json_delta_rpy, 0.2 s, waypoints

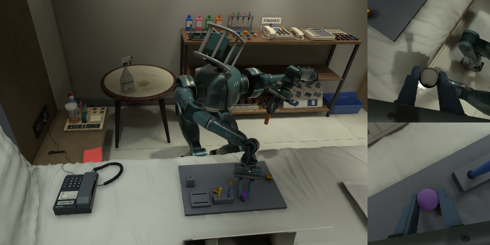R 687 -151 632, 42 -20 -89, -44 -90 0, 29. L 369 133 811, 9 -45 -89, -98 -20 1, 27. Base. Camera 1321 -668 1547, -76 27 -59, 31 95 4

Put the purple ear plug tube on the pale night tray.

{"right": {"position": {"x": -3.1, "y": -0.7, "z": 12.0}, "rotation": {"roll": 0.1, "pitch": 0.0, "yaw": 0.0}, "grip": 0.25}, "left": {"position": {"x": -0.1, "y": 0.0, "z": 0.2}, "grip": 0.22}}
